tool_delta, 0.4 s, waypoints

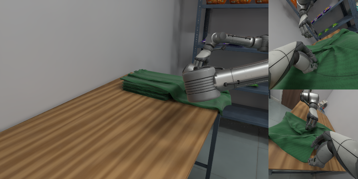R 438 381 1299, -3 100 -3, -78 -4 -62, 41, tips 14 22 134, 25 79 135, 6 80 135, -11 81 132. L 330 440 1105, 7 95 30, -22 31 -92, 5, tips 17 -41 133, 24 -61 135, 7 -63 135, -11 -60 132. Base. Camera 475, 0 36 93, 100 0 0

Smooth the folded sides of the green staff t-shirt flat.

R500500500500500498501t500499500i500499500m500500500r500500500 L500498499499500500495t501496501i500507501m500507500r500508500
